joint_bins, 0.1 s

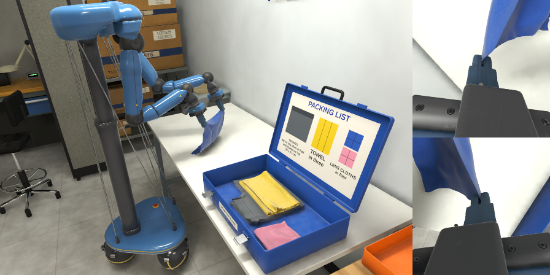R joints -10 -14 125 -13 -94 -36, 403 -211 209, 32 -17 -93, 63 -70 34, 2. L joints -25 23 80 2 -82 -112, 598 -31 209, 32 -18 -93, -63 70 -35, 2. Torso joints 836. Base. Camera -90 -1643 850, 30 85 -43, 93 -36 -7

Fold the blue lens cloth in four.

129 129 131 128 125 125 0 128 129 130 128 126 127 9 128 128 128 128
